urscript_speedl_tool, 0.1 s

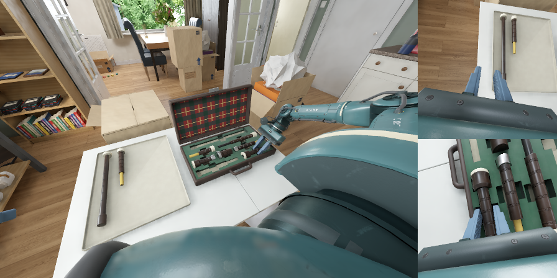R 234 500 462, -49 84 -23, -42 0 91, 25. L -440 321 103, -17 79 59, 96 1 27, 25. Base. Head -35 43. Camera 539, 0 68 73, 100 0 0

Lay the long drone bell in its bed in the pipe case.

speedl(in_tool([0.028, 0.002, -0.036, 0.00, 0.00, 0.00]), a=5) # right
rq_move(173) # right
speedl(in_tool([0.000, 0.000, 0.000, 0.00, 0.00, 0.00]), a=5) # left
rq_move(196) # left
set_base([0.000, 0.000, 0.00])
set_head([0.00, 0.00])
